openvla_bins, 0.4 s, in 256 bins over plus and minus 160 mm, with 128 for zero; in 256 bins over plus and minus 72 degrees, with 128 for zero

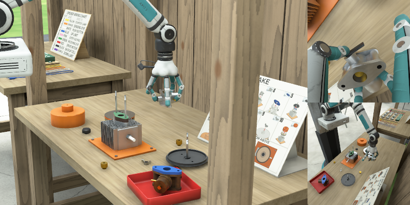R 44 -22 1909, 0 96 28, 92 -11 38, 71, tips 0 -41 146, 95 -31 143, 27 36 146, -26 35 147, -95 -31 143. Base. Camera 1395, 0 -96 -28

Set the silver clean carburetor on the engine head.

111 111 106 129 172 140 91 128 128 128 128 128 128 128 128 128 129 128 127 128 128 128 128 128 128
